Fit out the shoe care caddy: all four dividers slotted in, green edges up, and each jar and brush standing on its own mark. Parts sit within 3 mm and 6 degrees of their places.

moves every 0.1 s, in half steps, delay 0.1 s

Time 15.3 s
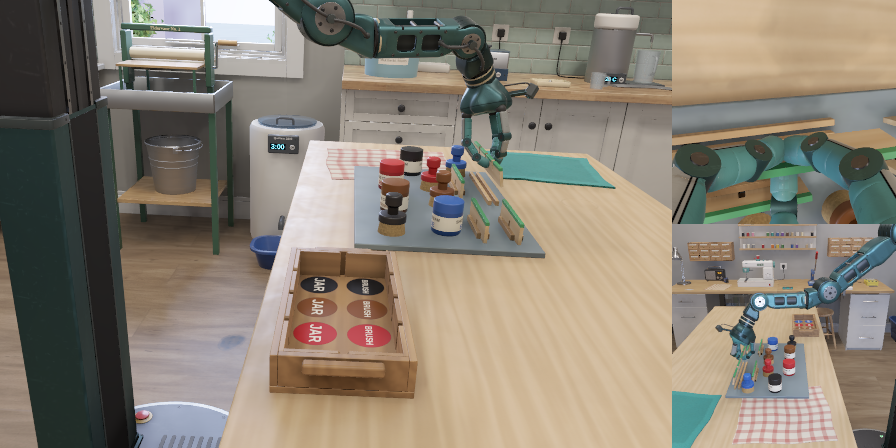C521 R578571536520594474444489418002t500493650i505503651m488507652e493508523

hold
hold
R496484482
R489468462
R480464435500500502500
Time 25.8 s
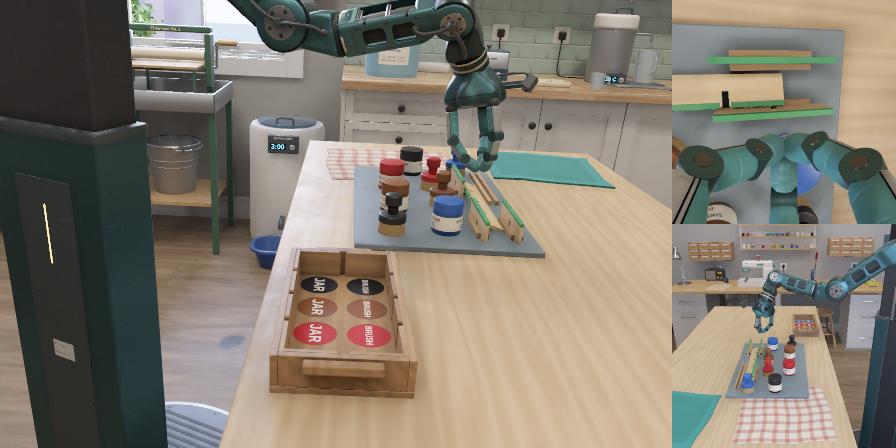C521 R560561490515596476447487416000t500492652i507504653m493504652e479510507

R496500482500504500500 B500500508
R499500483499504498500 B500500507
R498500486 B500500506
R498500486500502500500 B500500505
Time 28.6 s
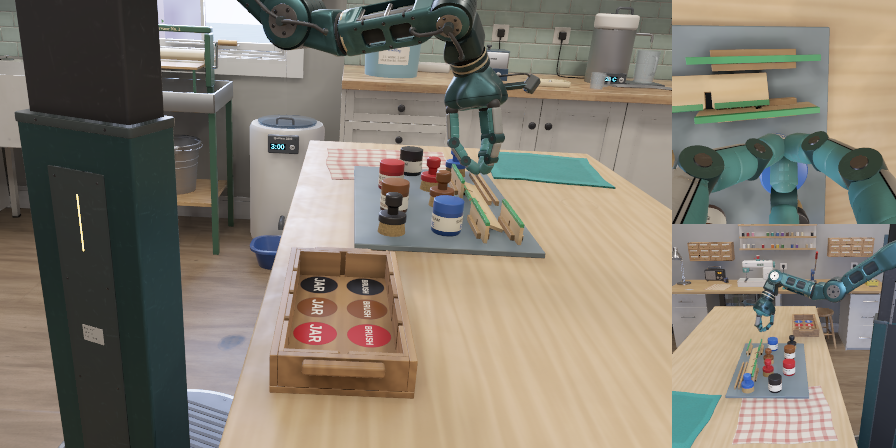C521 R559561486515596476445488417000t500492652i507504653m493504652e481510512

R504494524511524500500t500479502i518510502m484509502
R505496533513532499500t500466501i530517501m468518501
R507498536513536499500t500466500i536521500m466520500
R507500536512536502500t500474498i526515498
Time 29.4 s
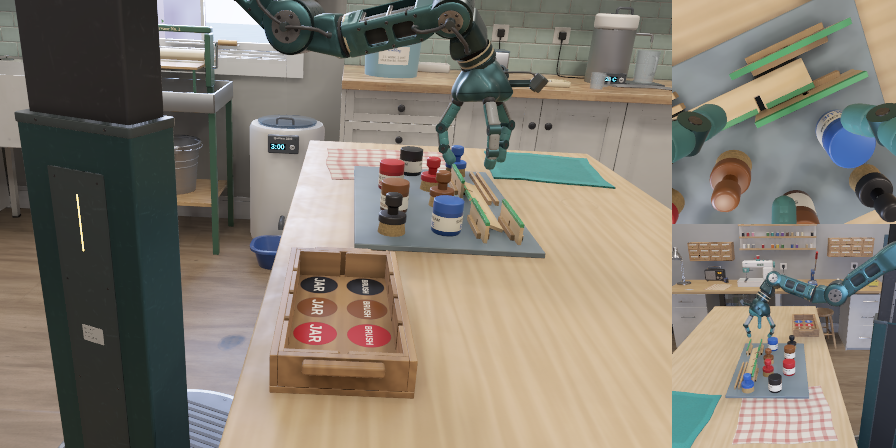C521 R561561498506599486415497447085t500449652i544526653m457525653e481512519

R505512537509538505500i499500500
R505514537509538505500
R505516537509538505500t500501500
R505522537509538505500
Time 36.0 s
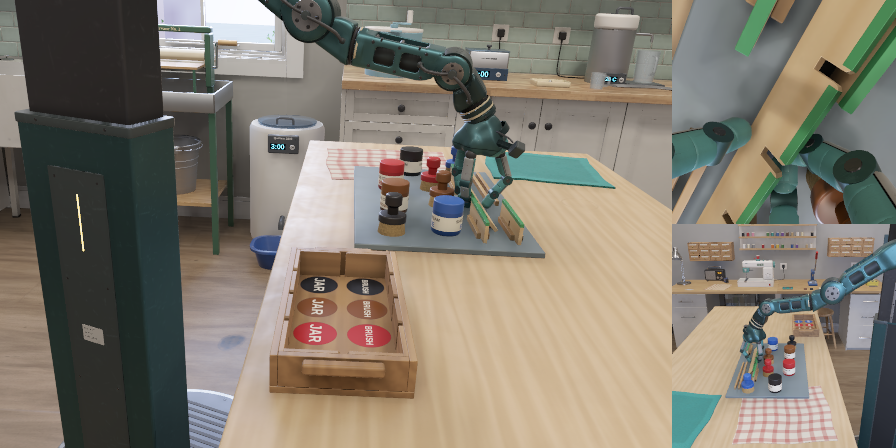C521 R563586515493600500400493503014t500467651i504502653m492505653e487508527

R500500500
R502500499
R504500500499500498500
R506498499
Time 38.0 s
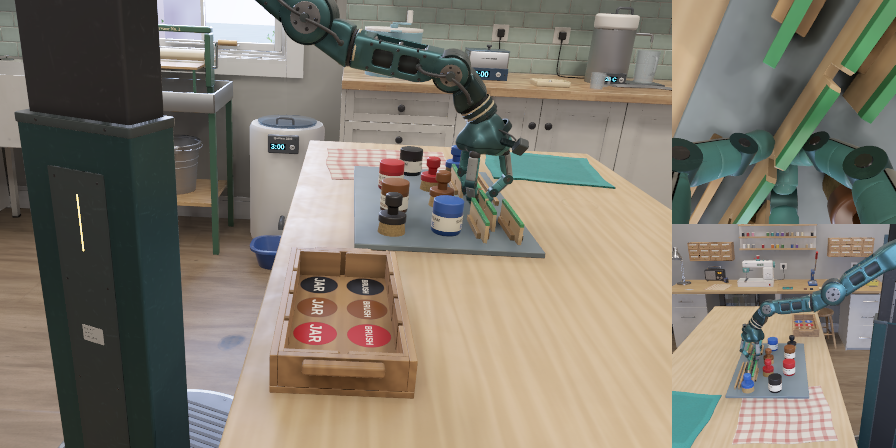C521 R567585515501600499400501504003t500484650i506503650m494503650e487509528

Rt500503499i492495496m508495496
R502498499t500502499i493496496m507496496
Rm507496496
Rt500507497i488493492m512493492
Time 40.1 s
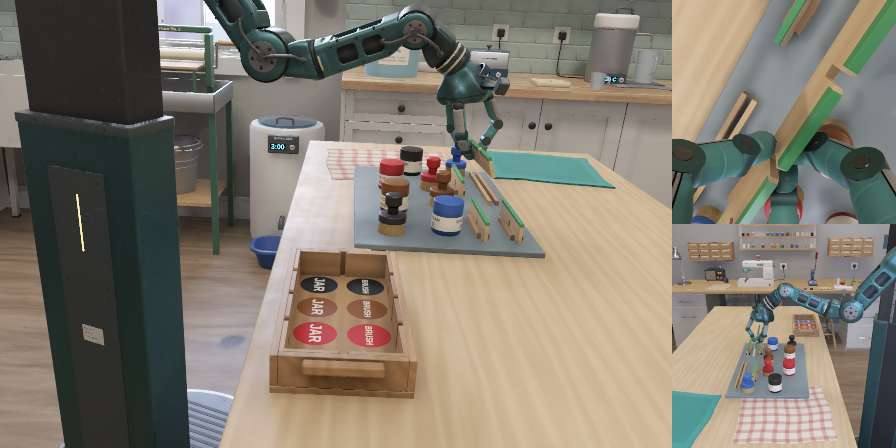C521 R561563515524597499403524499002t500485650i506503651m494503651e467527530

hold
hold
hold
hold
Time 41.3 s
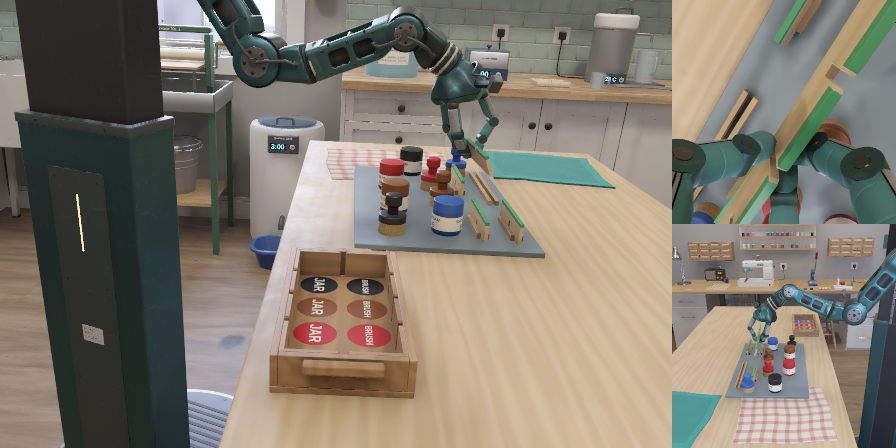C521 R560562515527596499404527498002t500485650i506503651m494503651e465528530

B465500500
B465500500
B475500500
B489500499
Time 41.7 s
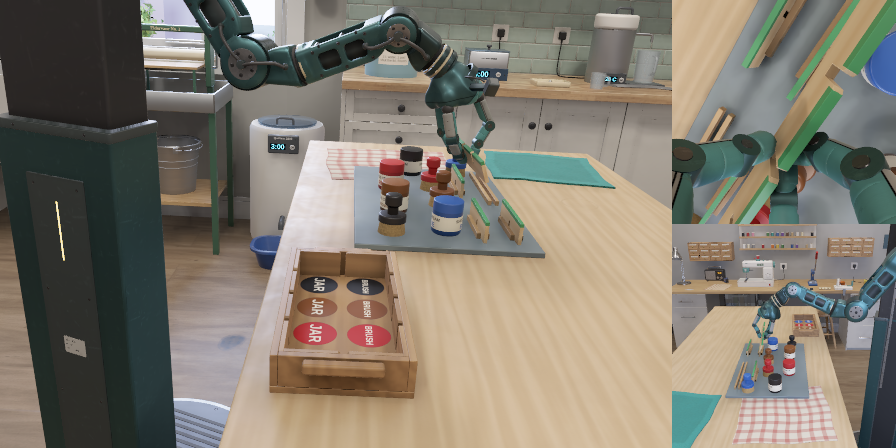C521 R556563506526596499404526498002t500485650i506503651m494503651e461528518

B499500493
B502500482
B502500470
R496498491 B501500459
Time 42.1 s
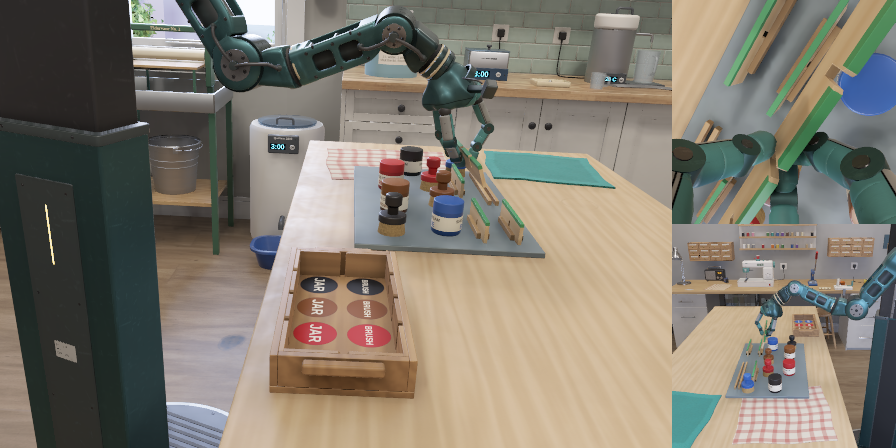C521 R554562499527596498404527500002t500485650i506503651m494503651e460528515

R495498485 B500500450
B499500442
B499500435
B500500429
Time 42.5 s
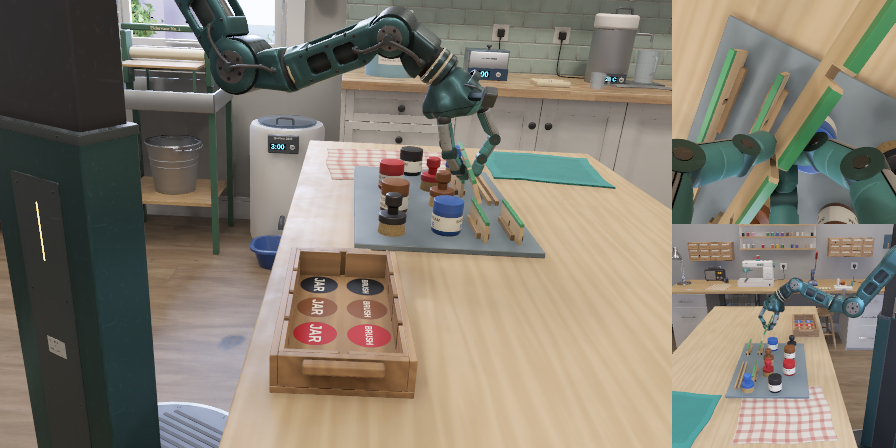C521 R551562476526596495405527514002t500485650i506503651m494503651e460528507

R501498502 B500500425
B500500422
R496500496 B500500420
R497500497 B500500419
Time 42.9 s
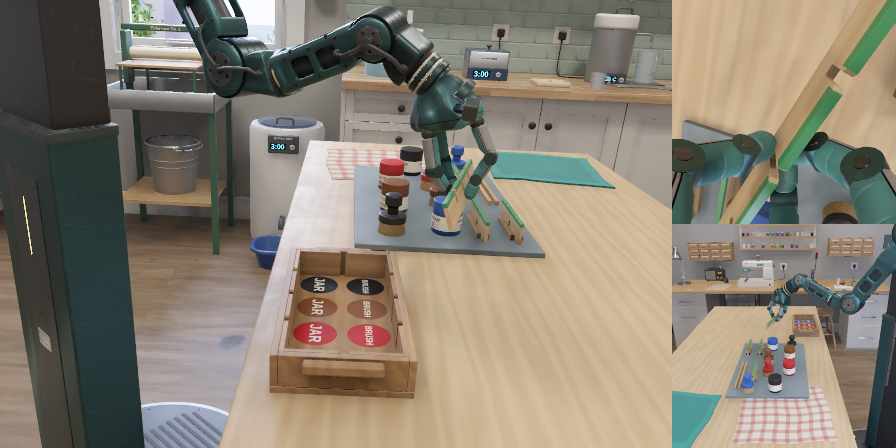C521 R541562446524596489410527535002t500485650i506503651m494503651e459528495

B500500420
B500500424
B500500428
B500500434
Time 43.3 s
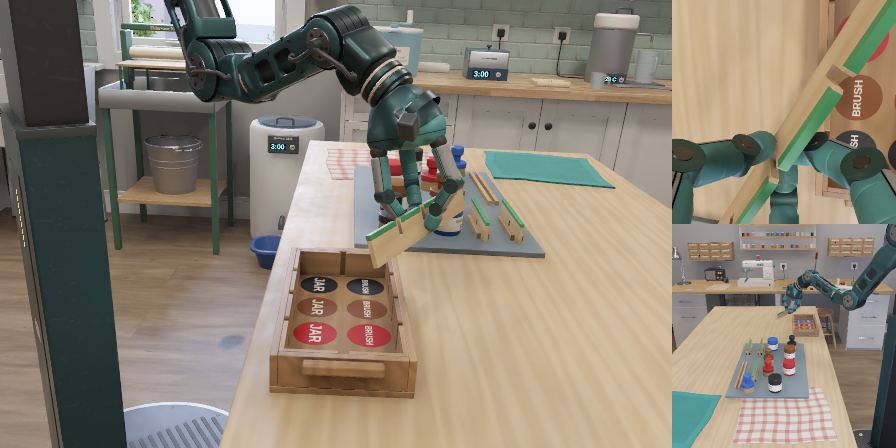C521 R522562416521596484421527555002t500485650i506503651m494503651e454528483

B500500441
B500500449
R501500503 B500500459
B500500468
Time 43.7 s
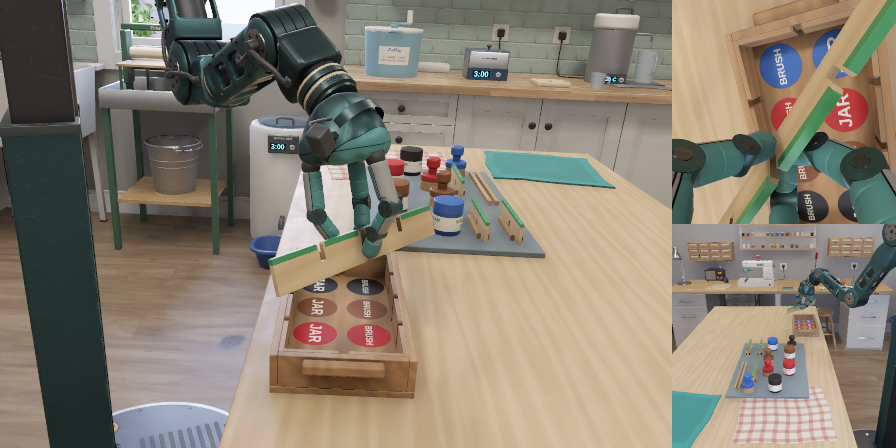C521 R503562396518596480432527568002t500485650i506503651m494503651e449528475

B500500479
R501498503 B500500490
hold
R501500502
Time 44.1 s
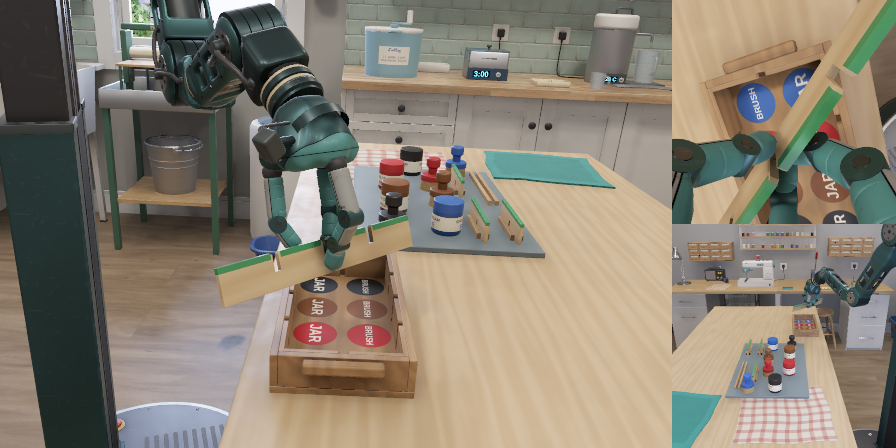C521 R496562390516596479437527573002t500485650i506503651m494503651e447528472

hold
hold
hold
R502494507501490504500
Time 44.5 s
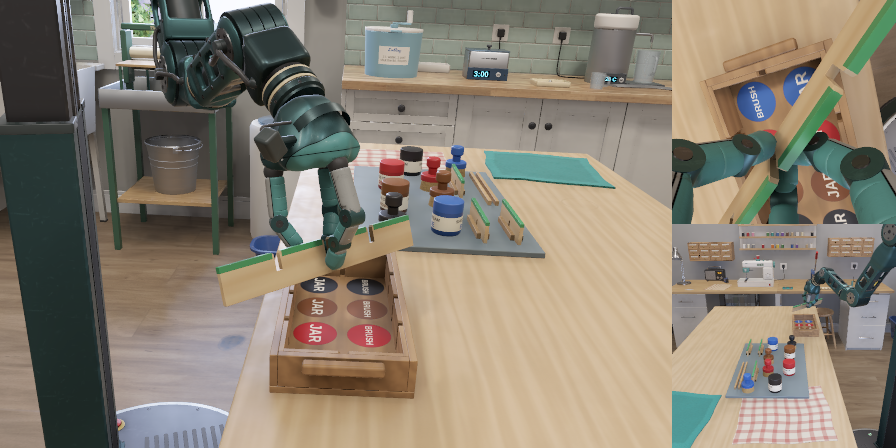C521 R496562391516596479437527573002t500485650i506503651m494503651e447528473

R506490514503478511500
R509488519504470516500
R508492521506468516500
R508494521508466515500
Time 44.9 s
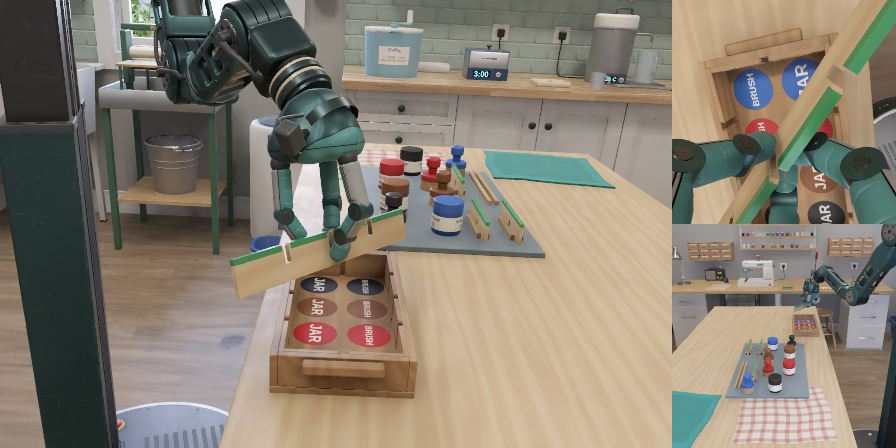C521 R497561393512598482426521564002t500485650i506503651m494503651e448527471

R508496521508466515500
R508496521507466512500
R508498523509466513500
R508496523509466513500
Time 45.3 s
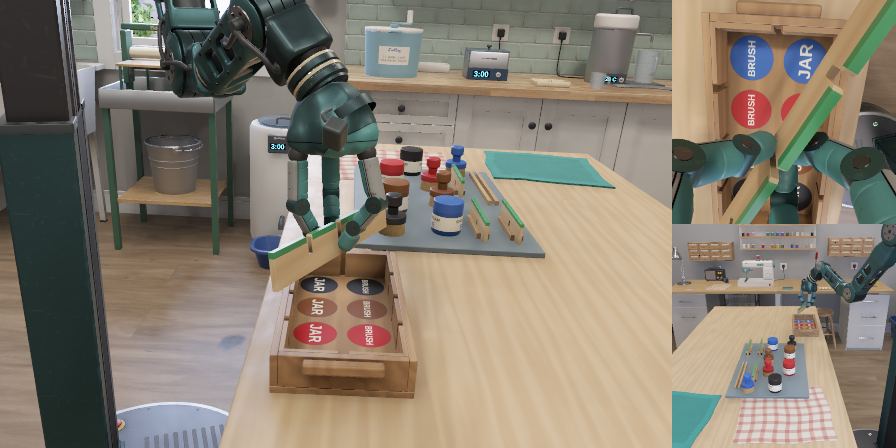C521 R498560398505599490410509544002t500485650i506503651m494503651e450524468

R508496521509466513500
R508498521511466512500
R508500521512468510500
R507498519512470510500
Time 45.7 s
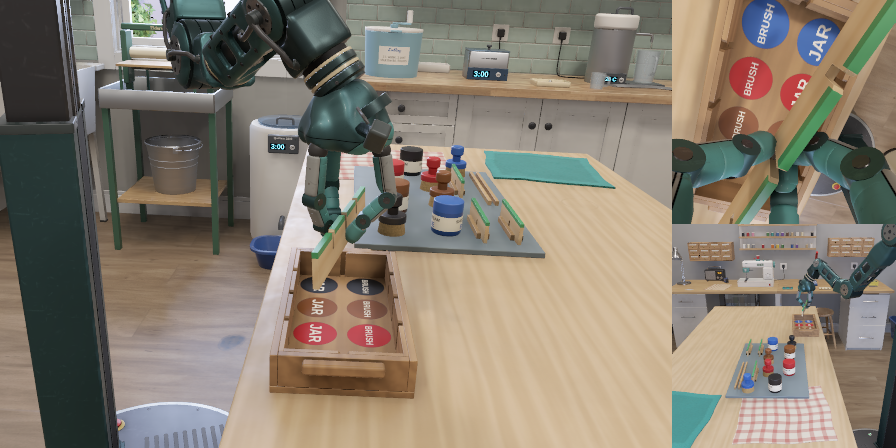C521 R500560403497600497402498519002t500485650i506503651m494503651e454520464

R506498516510474509500
R505500512505486504500
R501500504502496501500
hold
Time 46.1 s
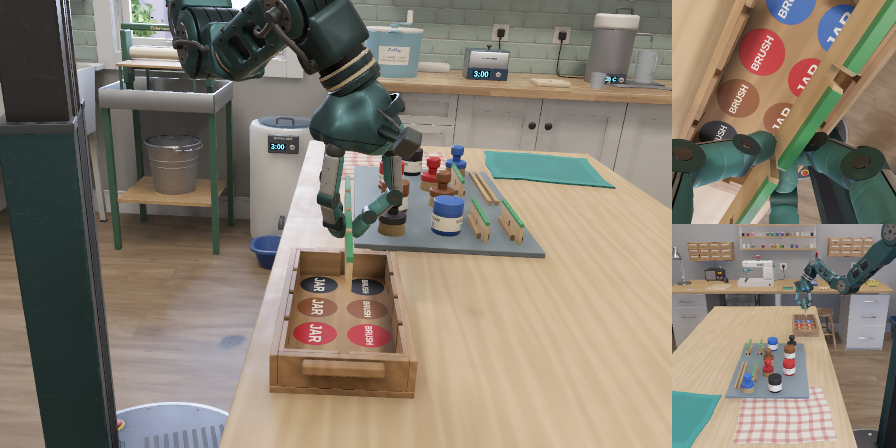C521 R501560407491600502400491501002t500485650i506503651m494503651e456517461

hold
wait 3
R500500500
hold
R500500500
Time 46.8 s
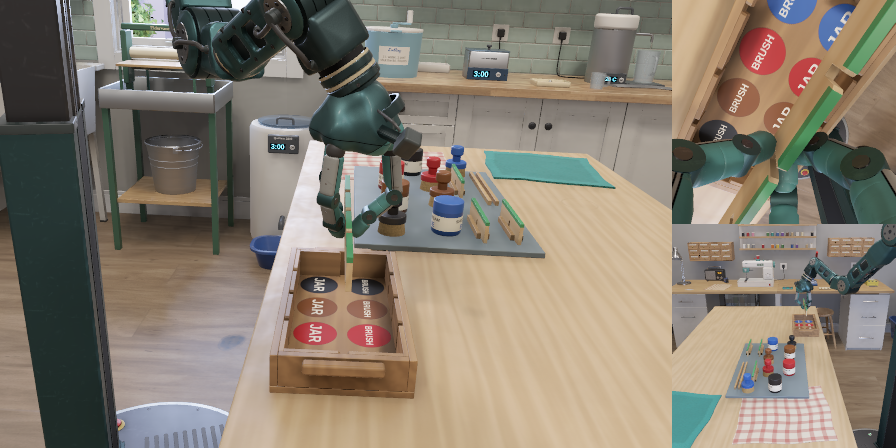C521 R501560407491600502400491501002t500485650i506503651m494503651e456516461

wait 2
R500504500
R500518500e501516498
R500534500e501534498
R500546500e500544500
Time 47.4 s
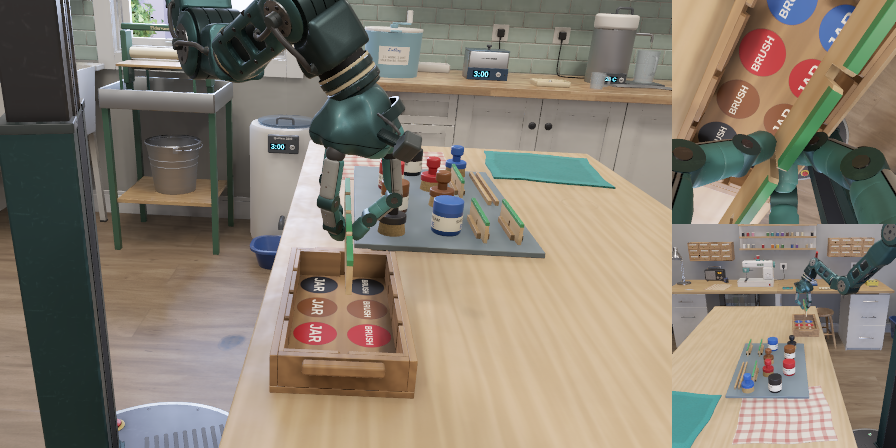C521 R501561406492600502400492501002t500485650i506503651m494503651e456518461

R500548500e500542500
R500546500e500540500
R499536502e501540498
R500518500e502530499
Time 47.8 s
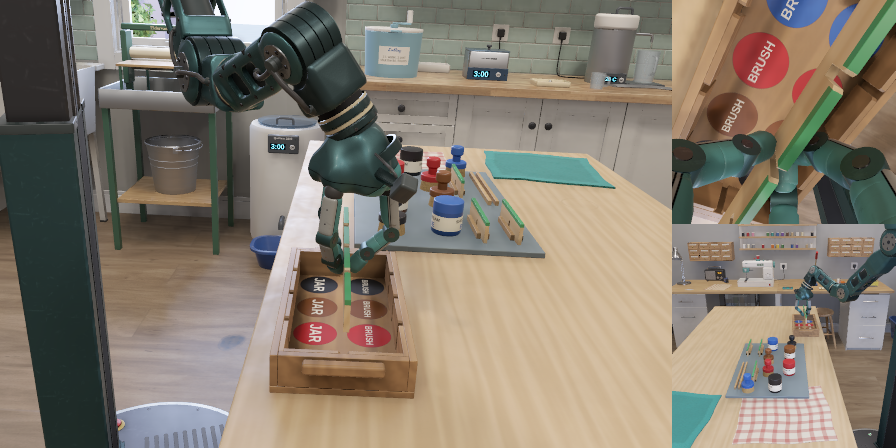C521 R501572406491600502400491501002t500485650i506503651m494503651e456527461

hold
R500498500
hold
hold
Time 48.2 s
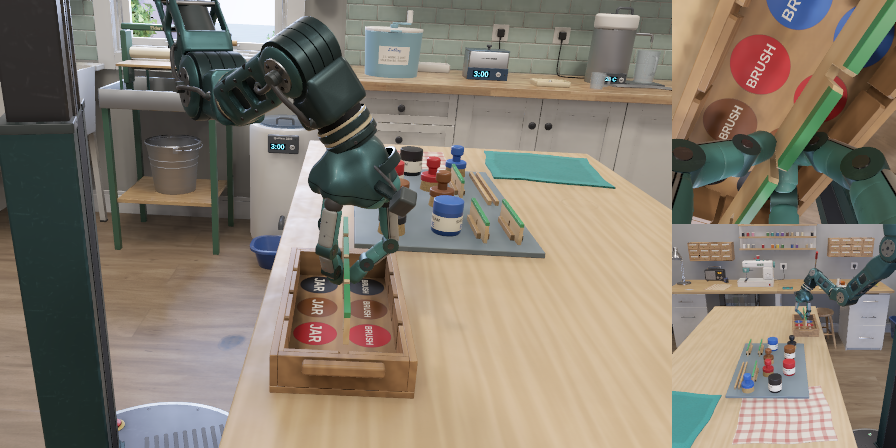C521 R501574406491600502400491501002t500485650i506503651m494503651e456531461

R499508502
R499514502
R499514502
R500512500
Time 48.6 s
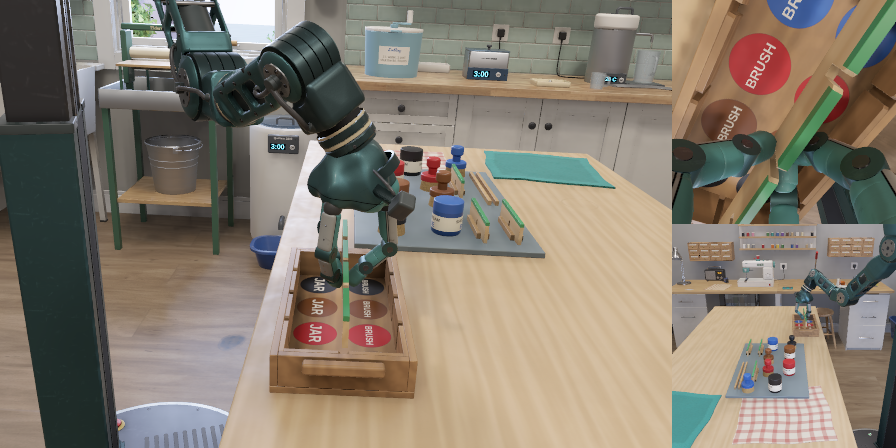C521 R501575407491600502400491501002t500485650i506503651m494503651e456531461

R501510498
R499508498
R499506498498500499500
R500508500
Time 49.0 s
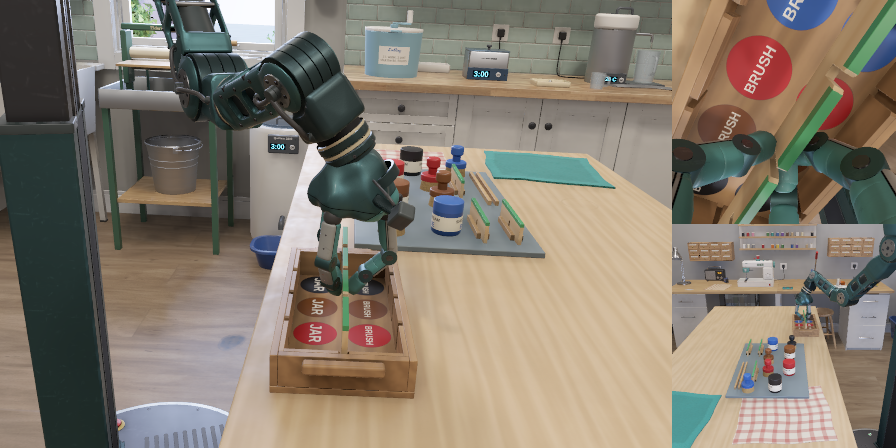C521 R501578406491600502400491501002t500485650i506503651m494503651e456531462

R499508502496500501500
R499506502
R499504502
hold
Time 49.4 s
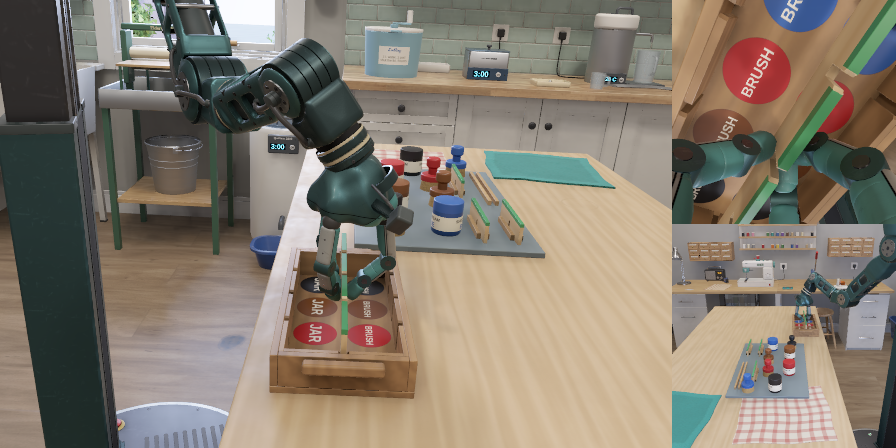C521 R501579406491600500400491502002t500485650i506503651m494503651e456532463

hold
hold
R500508500
R500516500
R499520502
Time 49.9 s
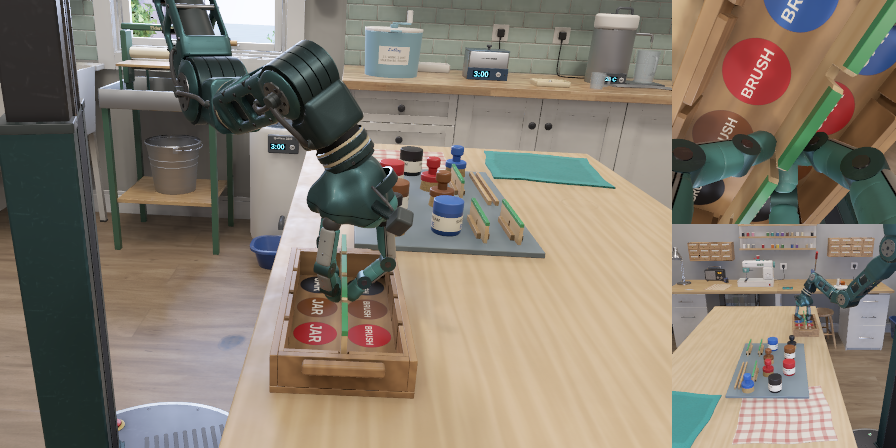C521 R501580406491600500400491502002t500485650i506503651m494503651e456533463

R499520502
R500520500
R500518500
R500510500
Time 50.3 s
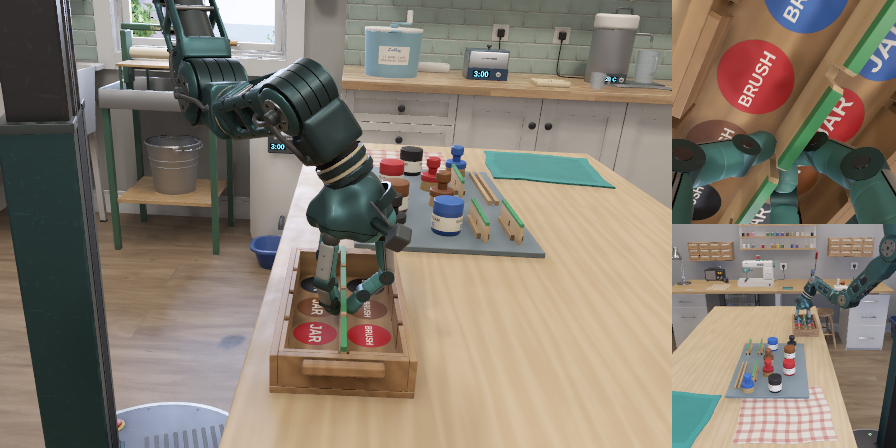C521 R501585407491600500400491502002t500485650i506503651m494503651e455533464

hold
R500500500
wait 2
R502500501t500507497i488493492m512493492
Rt500501500i501500498m499500498
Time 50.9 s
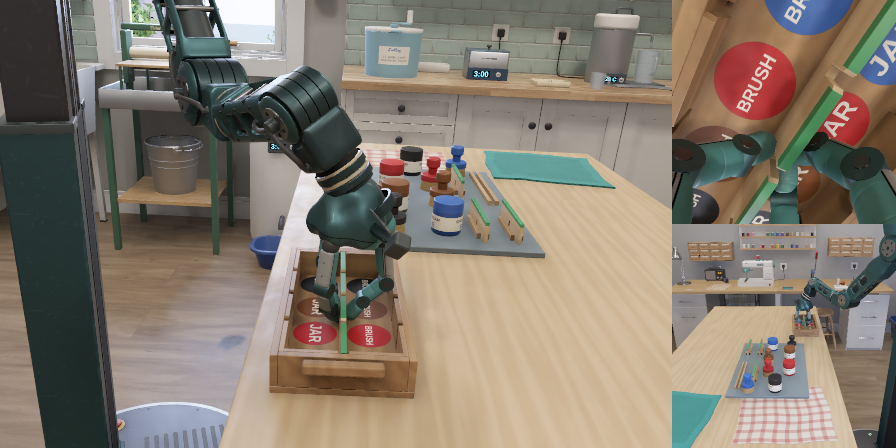C521 R501586407491600500400491502002t500485650i506503651m494503651e455533464

R502498501t500497502i510506501m490506501
R504498501t500496502i510506501
R504496501t500496502i509505502m491505502
R502492501t500498501
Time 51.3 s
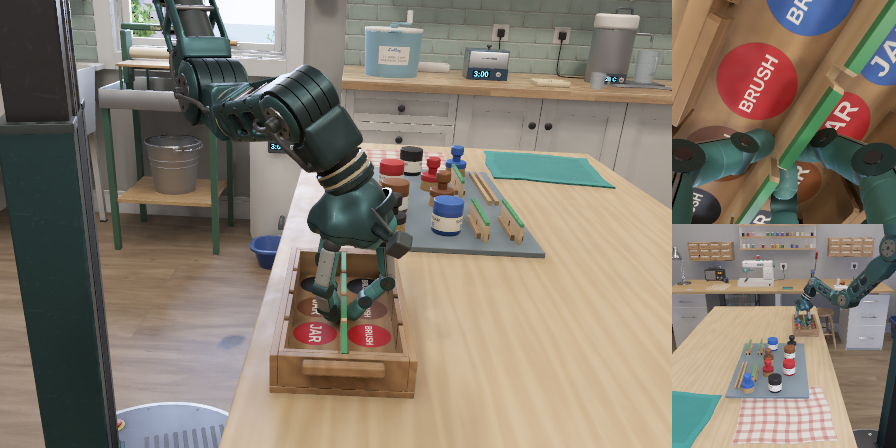C521 R501586407491600500400491502014t500483652i512507651m488507651e455533464

R500474500
R500456500t500498499i502501500m498501500
R503444505497498497500t500495499i505503500m495503500
R509442511492496493500
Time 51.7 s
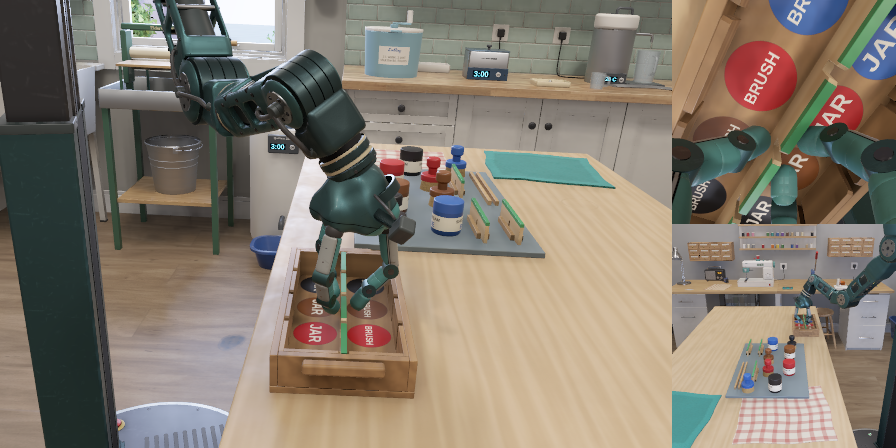C521 R502581407491600500400491502022t500480653i517510653m483510652e456533463

R518450524486492485500
R526460537481486480500
R530472545478484477500
R533480543476484476500
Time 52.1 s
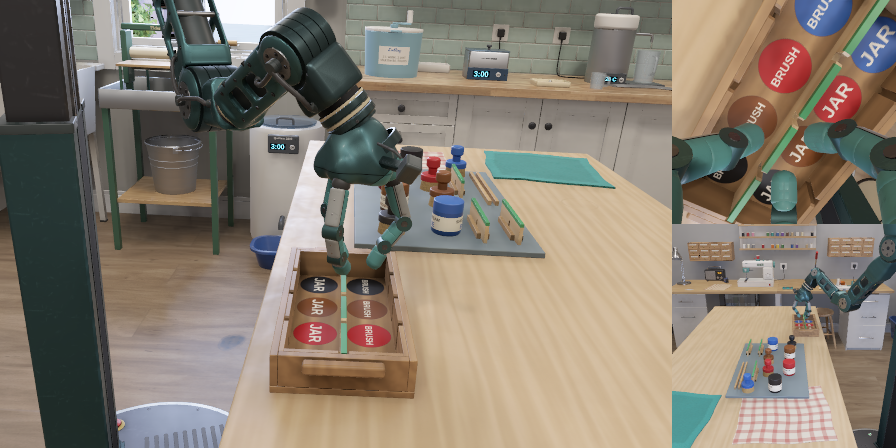C521 R505570411502599489400501496032t500476652i521512653m479512652e454537468

R533486543476484476500
R535488544478484477500
R534488546478484477500
R538490549478482475500
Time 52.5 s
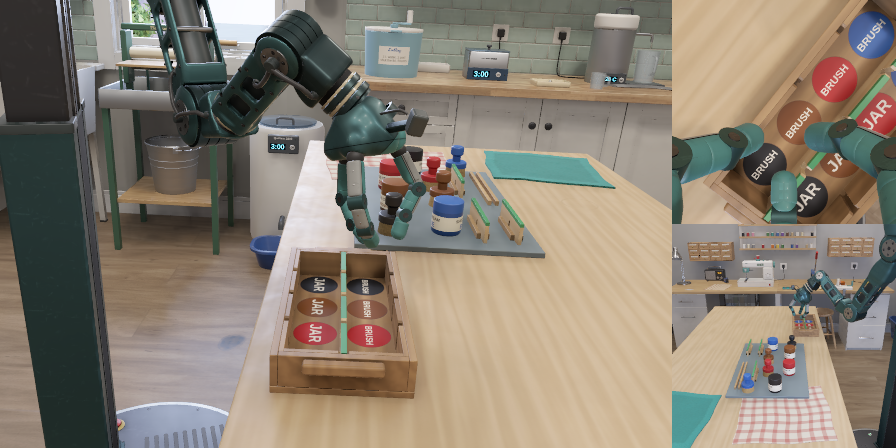C521 R513566420521594473403517482033t500476652i521512653m479512652e450545480

R538492553478480475500
R541492558480480477500
R549494567484478483500
R557496575489476488500
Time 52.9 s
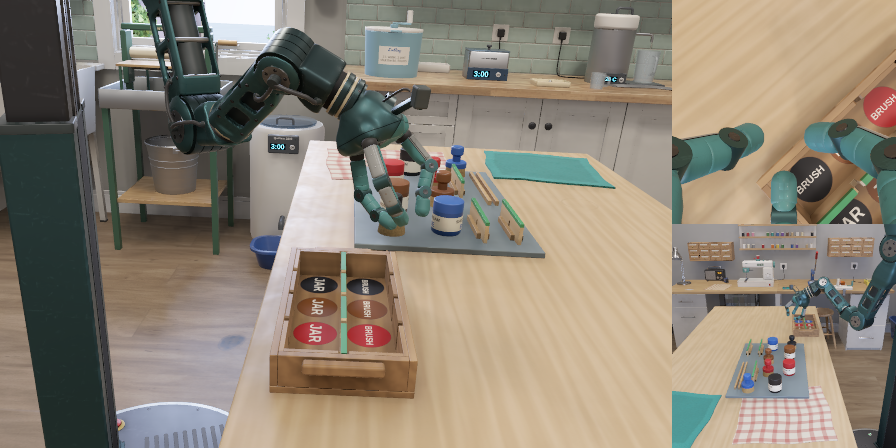C521 R522563431542583463411529465033t500476652i521512653m479512652e445551491

R561498581493472496500
R562500585496472499500
R561498587498472501500
R559500589497472503500
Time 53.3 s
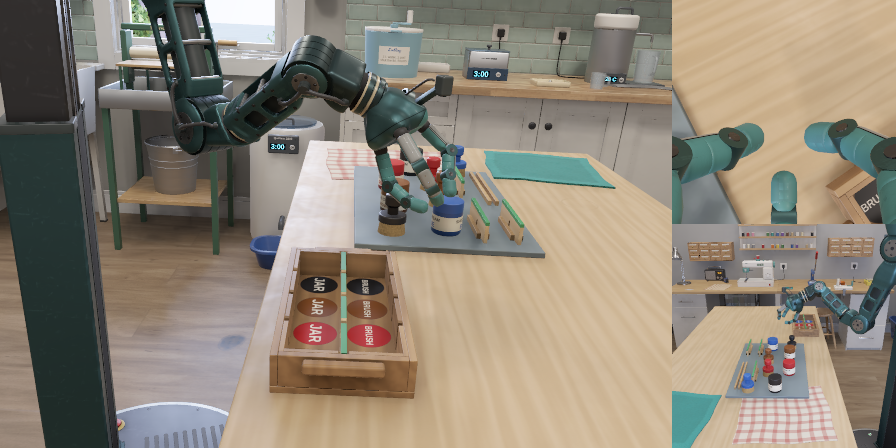C521 R535563448552579467421531447033t500476652i521512653m479512652e446552496

R554500585502472509500
R550500578507474519500
R546498568509478526500
R542500563510480530500
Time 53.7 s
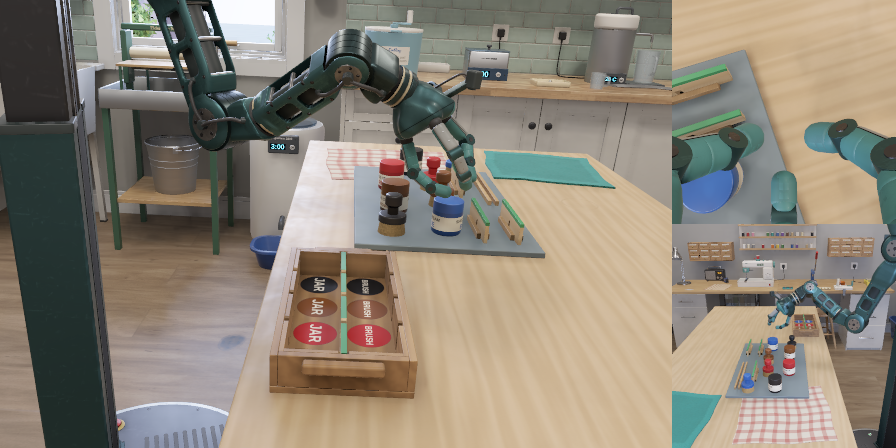C521 R547563467552583478431526432033t500476652i521512653m479512652e454549497

R537502559509482532500
R533502556509482532500
R532502553509482532500
R533504552507484531500
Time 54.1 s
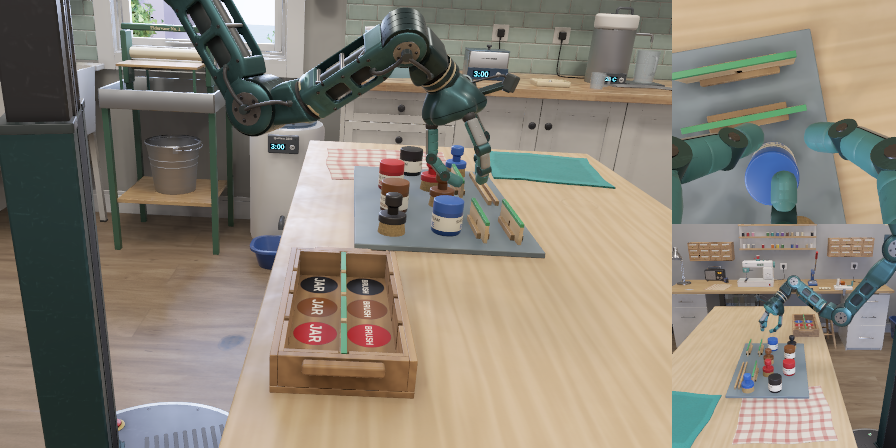C521 R555563480533594490436515424033t500476652i521512653m479512652e470541495

R531508549507484531500
R529510548507484531500
R525514543504488528500
R517516532504490522500
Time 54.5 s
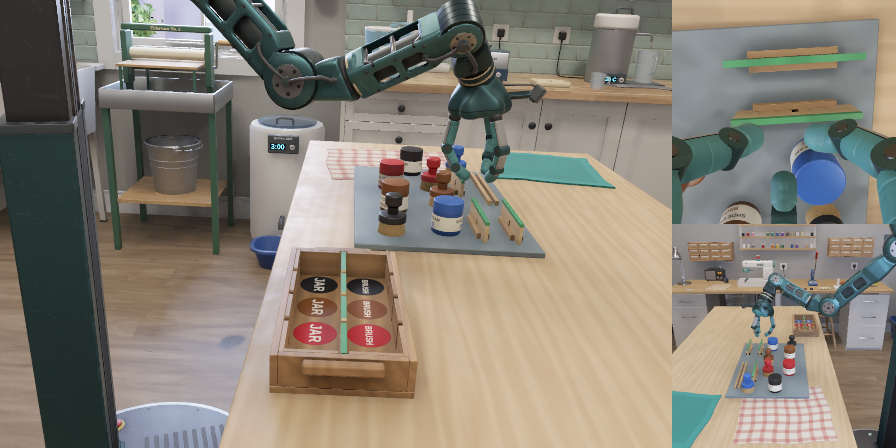C521 R561565491510599498444504418033t500476652i521512653m479512652e485530496

R509512517503494511500
R503504505
hold
hold
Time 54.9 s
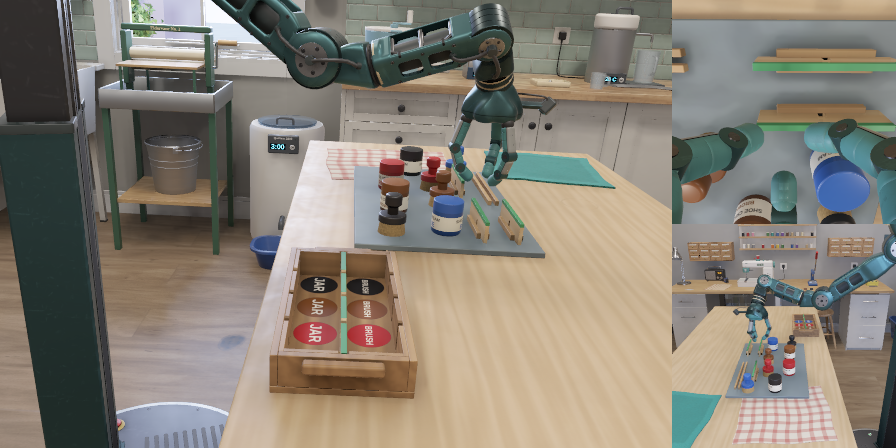C521 R563568496500600500447500415033t500476652i521512653m479512652e491523497

R499518496t500502500i498499500m502499500
R500536492500502500500i496498499m504498499
R500546494t500507498i490494496m510494496
R501544496t500501500i498499499m502499499
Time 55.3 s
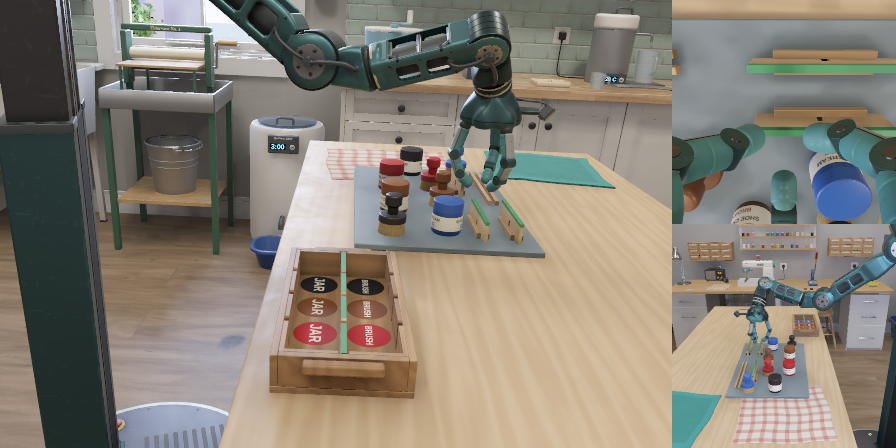C521 R563571495500600500447500415030t500477652i520512652m480512652e491524497

R498542499t500499501i502501501m498501501
R498536499
R500522500
hold
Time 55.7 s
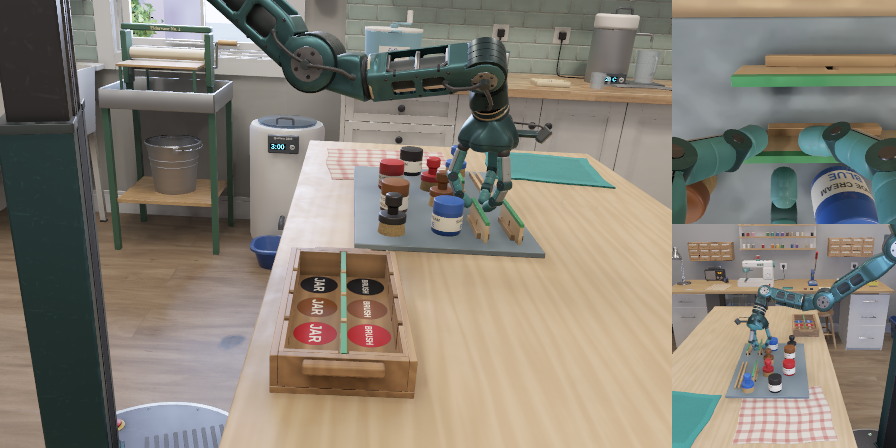C521 R563580495500600500447500415026t500478652i518511652m482511652e490525497

hold
Rt500503500i498499500m502499500
Rt500505500i496498500m504498500
Rt500505500
